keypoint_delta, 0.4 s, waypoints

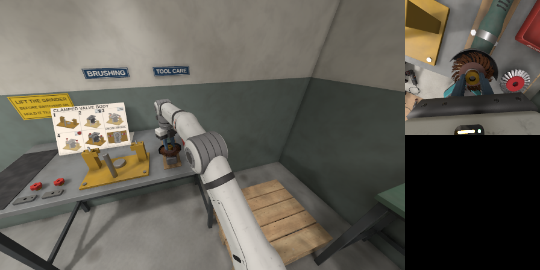R -181 442 610, 1 100 0, 70 0 71, 31. Base. Camera 1367, 0 52 85, 100 0 0

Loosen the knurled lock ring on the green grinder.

R501499501538501515462501482 B499500500
